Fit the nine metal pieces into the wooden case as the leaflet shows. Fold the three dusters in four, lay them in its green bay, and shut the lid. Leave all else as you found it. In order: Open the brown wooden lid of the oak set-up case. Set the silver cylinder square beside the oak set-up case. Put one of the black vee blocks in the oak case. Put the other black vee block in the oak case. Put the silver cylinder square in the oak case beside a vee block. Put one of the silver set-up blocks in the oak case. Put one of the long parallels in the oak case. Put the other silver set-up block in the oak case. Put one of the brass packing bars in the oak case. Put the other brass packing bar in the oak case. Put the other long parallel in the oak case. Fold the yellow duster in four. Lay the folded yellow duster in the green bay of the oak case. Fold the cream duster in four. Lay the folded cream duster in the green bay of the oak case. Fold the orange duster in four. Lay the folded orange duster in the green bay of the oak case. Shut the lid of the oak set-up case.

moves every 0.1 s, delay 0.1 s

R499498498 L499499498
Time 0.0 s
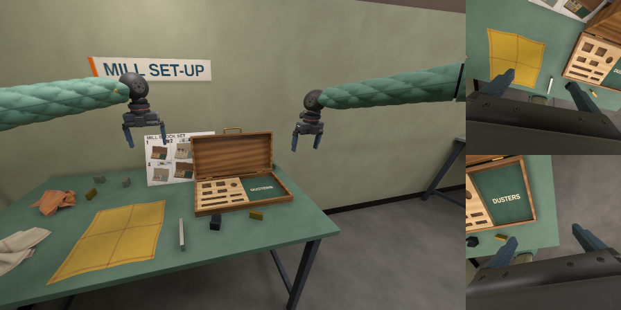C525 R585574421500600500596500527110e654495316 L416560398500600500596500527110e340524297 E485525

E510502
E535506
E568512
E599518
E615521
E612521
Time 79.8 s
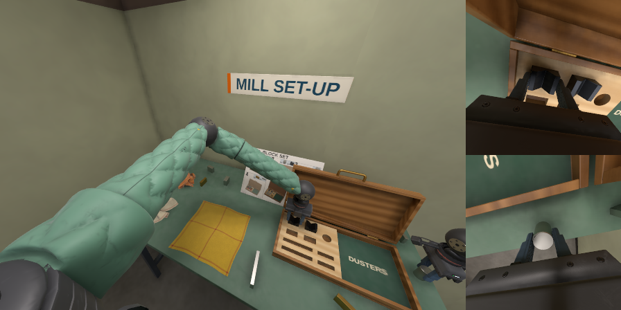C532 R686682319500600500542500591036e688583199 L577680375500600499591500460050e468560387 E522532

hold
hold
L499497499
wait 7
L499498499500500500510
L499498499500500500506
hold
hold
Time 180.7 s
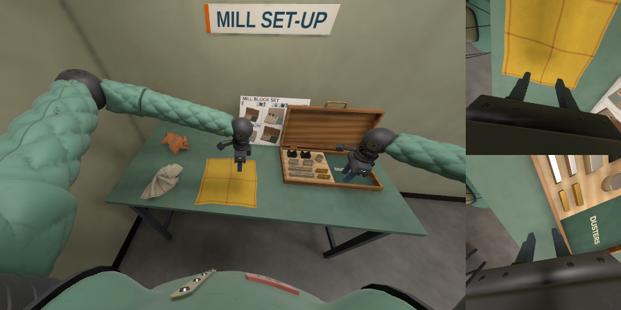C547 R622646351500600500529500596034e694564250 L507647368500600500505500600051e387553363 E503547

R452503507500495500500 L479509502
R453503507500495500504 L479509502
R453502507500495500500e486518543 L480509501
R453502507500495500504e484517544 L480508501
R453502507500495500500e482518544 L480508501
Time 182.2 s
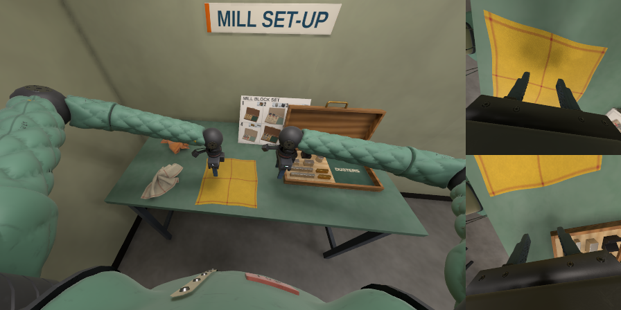C547 R553654363500600500506500600055e666590308 L479662372500600500505500600054e364559349 E503547

R457516507 L482511501
R457516507 L486514501
R458518508 L489518500
R461522507 L494520500
R468526505 L498519500
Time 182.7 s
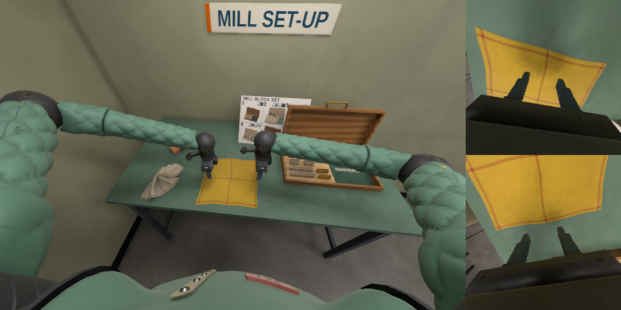C547 R530662368500600500506500600055e648600323 L471670373500600500505500600054e359561345 E503547

R480530503 L500518499
R493530501e488513502 L501515498
R499525499 L501511498
R501517498 L501507498
R501508498 L500503499
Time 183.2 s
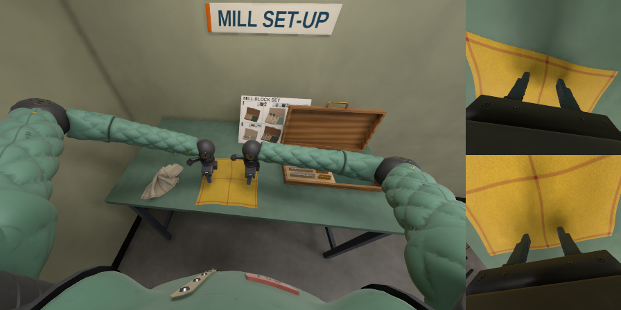C547 R521677369500600500506500600055e639608326 L470679373500600500505500600054e361566345 E503547

hold
R500499500
hold
hold
hold
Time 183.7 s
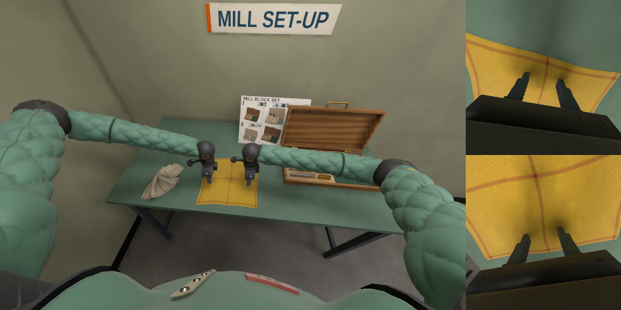C547 R521680369500600500506500600055e639609326 L470680373500600500505500600054e361567345 E503547

L502499499
hold
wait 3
R501500499 L501500498
R501501499 L501501498
R500502498 L501501499
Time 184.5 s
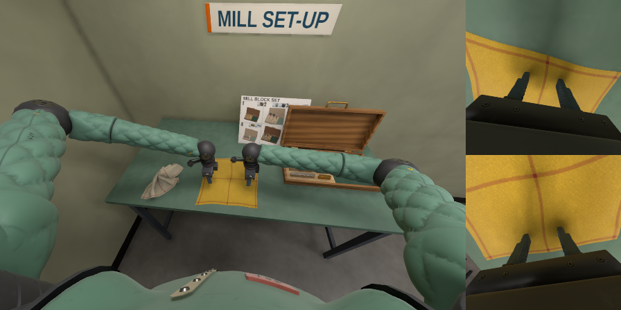C547 R521680369500600500506500600055e639609326 L470681373500600500505500600054e361567346 E503547

R500502498 L500501499
R500502499 L500502499
R501502499 L500502499
R500502499 L501501499
R500502499 L501501499
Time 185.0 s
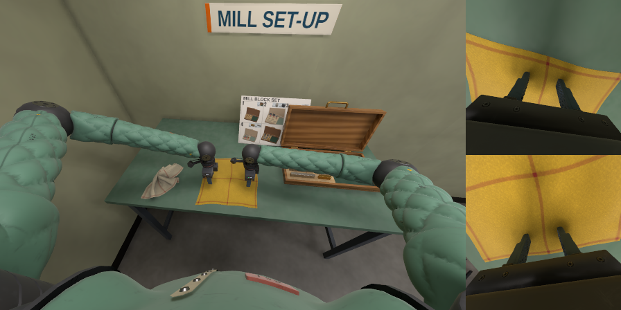C547 R521682369500600500506500600055e639610326 L470682373500600500505500600054e362568346 E503547

R500502499 L500502499
hold
hold
R501502499500500500494 L500502499500500500495
hold
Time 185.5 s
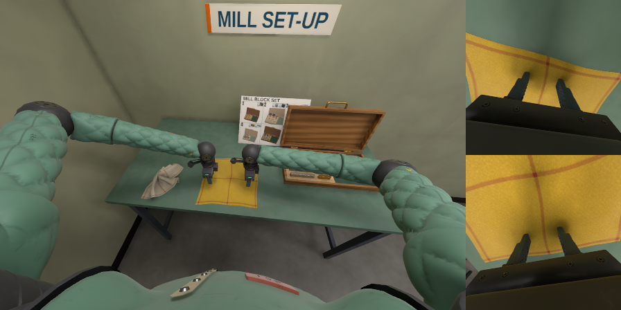C547 R521682370500600500506500600055e638610326 L470682374500600500505500600054e362569346 E503547

L500501499
hold
R500501499500500500494 L500501499500500500494
hold
hold
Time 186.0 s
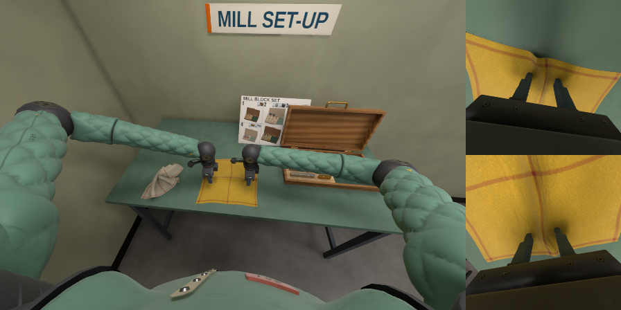C547 R521682370500600500506500600044e638610326 L470682374500600500506500600043e362569346 E503547

hold
R500501498500500500496 L500501498500500500496
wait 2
R501502499
R501502499500500500494 L500502499500500500494
hold
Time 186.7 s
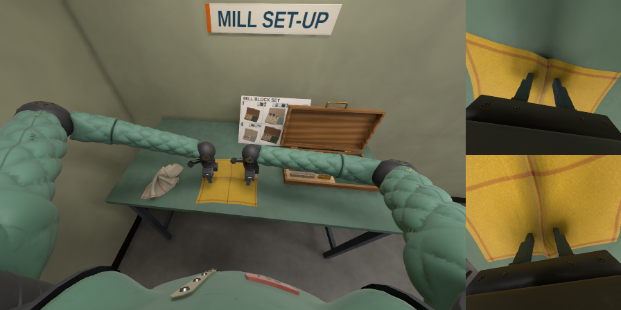C547 R521682370500600500505500600040e638610326 L470682373500600500506500600039e361569346 E503547

R500501498 L501501499
hold
R500502499500500500496 L500501499500500500495
L500502498
L500501498
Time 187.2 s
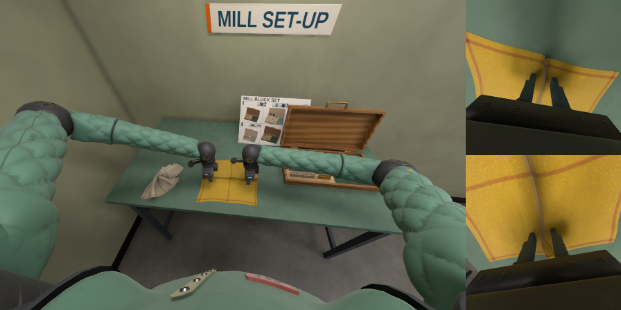C547 R521682370500600500506500600030e638610326 L470682374501600500506500600029e362569346 E503547

hold
R501501498500500500494 L500501499500500500495
L500502498
hold
R500502499 L500501499
R500502499500500500495 L500501499500500501495
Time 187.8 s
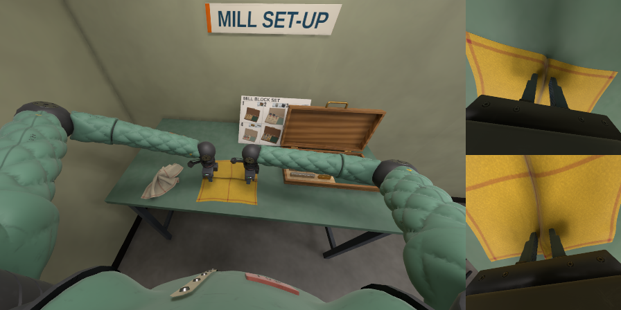C547 R521682370500600500506500600024e639610326 L470682374501600500506500600024e361569346 E503547

hold
R501501499
hold
R500502498500500500494 L500502498500500500494
hold
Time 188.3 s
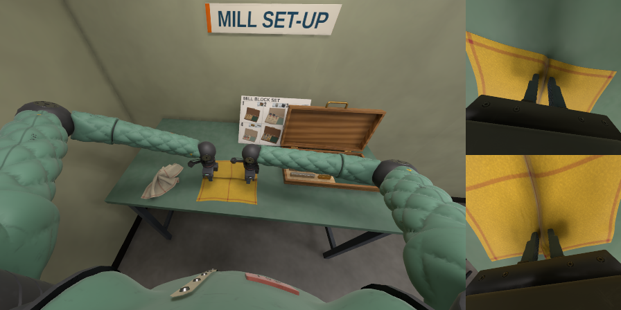C547 R521682370500600500506500600015e638610326 L470682374500600500506500600014e362569346 E503547

L500501498
R501501499
R501501499500500500495 L500501499500500500495
hold
R500502498 L500502499
hold
R500502498500500500497 L500501499500500500497
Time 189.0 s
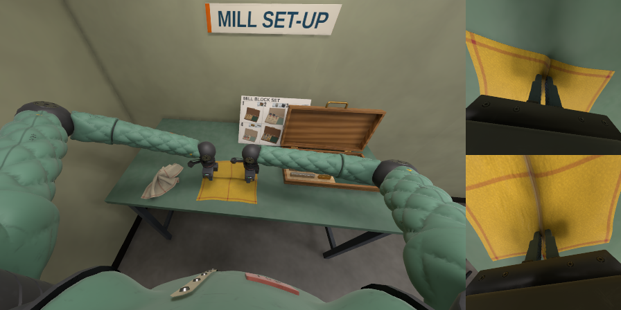C547 R521682370500600500506500600010e638610326 L470682374500600500506500600009e362569346 E503547

hold
R501502499500500500503 L500501498500500500504
L500502498
R500501499500500500495 L500502498500500500495
L500501498
hold
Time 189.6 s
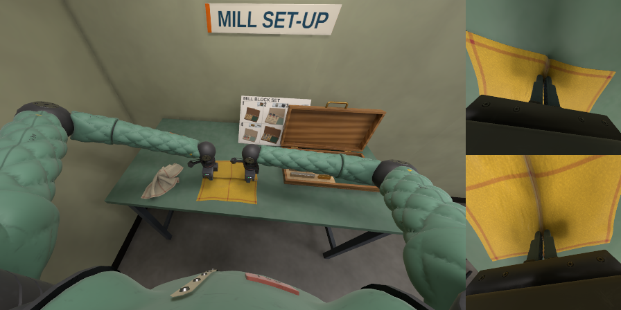C547 R521682370500600500506500600003e638610326 L470682374500600500506500600004e362569346 E503547

R501502499
hold
L500502499
hold
R501501499
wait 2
R500498499 L500498499
R501493499 L500493499
R501487499 L500487498
R501481498 L500481498
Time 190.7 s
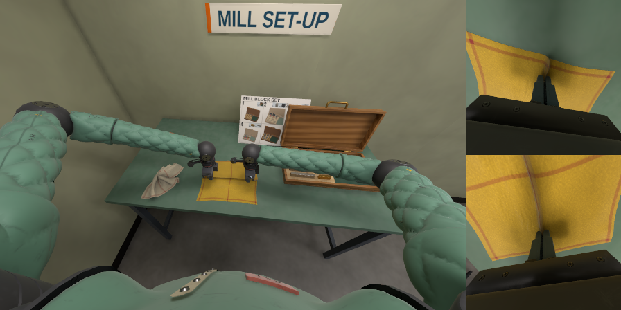C547 R521681369500600500506500600003e639610326 L470681373500600500506500600002e361568346 E503547

R501476498 L501476498
R501473498 L501473499
R501471499 L500471499e500486501
R501472499 L500472499
R501473499 L500472499
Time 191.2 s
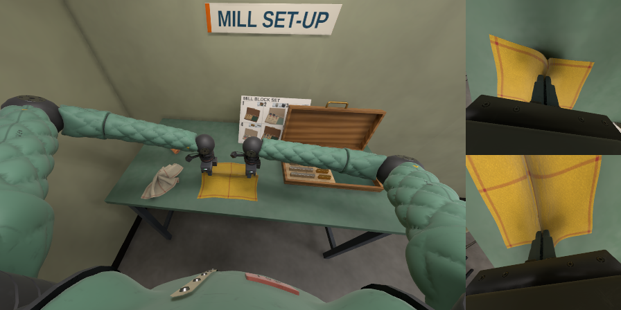C547 R522669369500600500506500600003e640605327 L470669373500600500506500600002e359562344 E503547

R502473499 L500472499
R502472499 L500472499500499501500
R501471499 L500472499
R501472499e500486507 L500472499e500486501
R501473499 L500473499e500487501
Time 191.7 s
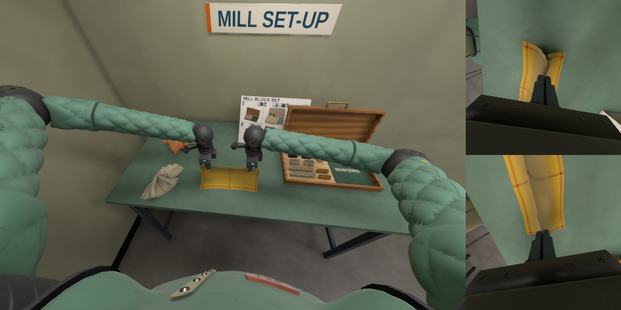C547 R522655369500600500506500600003e641600329 L470655373500600500505500600002e356555343 E503547

R501475499e498491505 L500475499e500489500
R502478499e499493504 L500479499e501492500
R502485498 L500484499e501494501
R501488499 L500487499
R501494499
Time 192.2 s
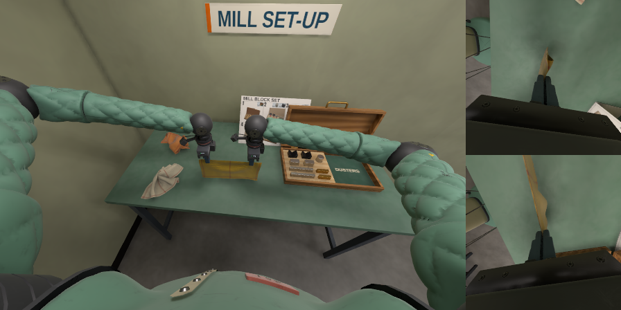C547 R522644369500600500506500600003e642594331 L470644373500600500505500600002e355549342 E503547

hold
hold
hold
L500499499
hold
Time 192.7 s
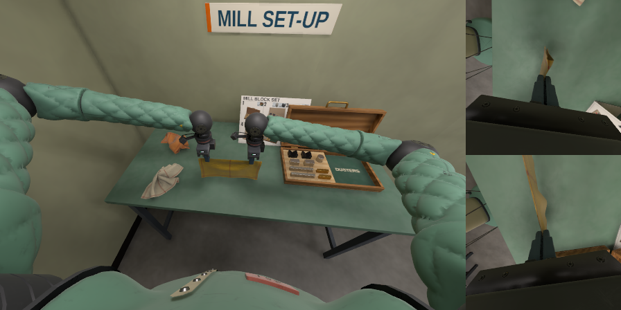C547 R522642369500600500506500600003e642593331 L470642373500600500505500600002e355548341 E503547

hold
hold
hold
hold
hold
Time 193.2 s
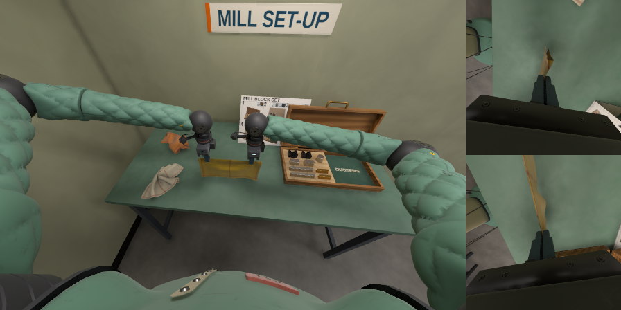C547 R522642369500600500506500600003e642593331 L470642373500600500505500600002e355548341 E503547

hold
hold
hold
hold
hold
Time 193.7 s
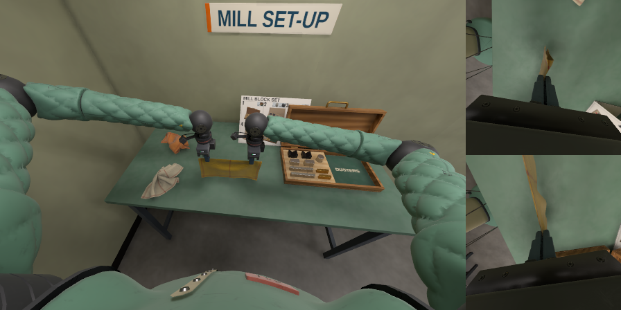C547 R522642369500600500506500600003e642593331 L470642373500600500505500600002e355548341 E503547

R501501500 L500502501
R501504502 L500504502
R501508504 L500508504
R501510507 L501510507500501500500
R501512510499499500500 L501513510499501500500
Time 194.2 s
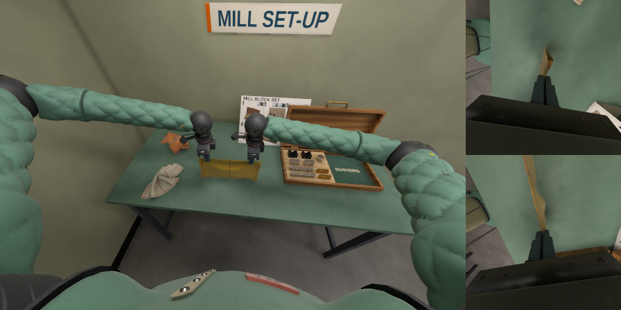C547 R522644370500600500506500600003e642594331 L470644374500600500505500600002e355549342 E503547

R501512512498499500500 L501513512498500500500
R501512513496500500500 L501513513496500501500
R502510514495500500500 L502510514495500501500
R502510514494500500500 L502509514495500500500
R502509514494500500500 L501509515495500500500
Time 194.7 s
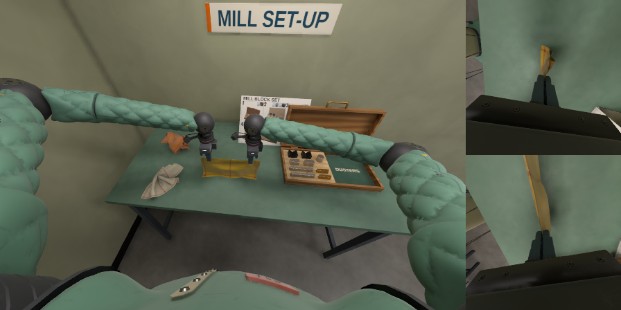C547 R522650377500600495505505600002e639596332 L471651381499600494506506600002e359553345 E503547

R501509514494500500500 L501509514494500501500
R501509514494500501500 L501509514494500501500e518509512
R501511514494500501500 L501510513494500500500e517509511
R501510513494500500500 L502510513494500500500
R502511513494500500500 L501511513493500501500
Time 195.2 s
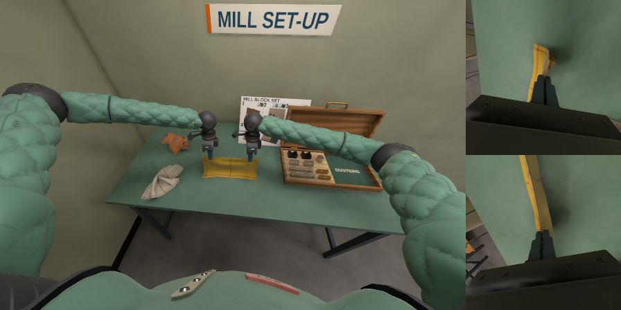C547 R523657385499599483505517598002e635599334 L471658388499599484505516599002e364557348 E503547

R502509513494500500500 L501510513493500501500
R501510513493500500500 L502511513493500500500
R501510512493500500500 L501510513494500500500
R501511513494500501500 L501510512494500501500
R501511513494500501500 L501511512493500501500
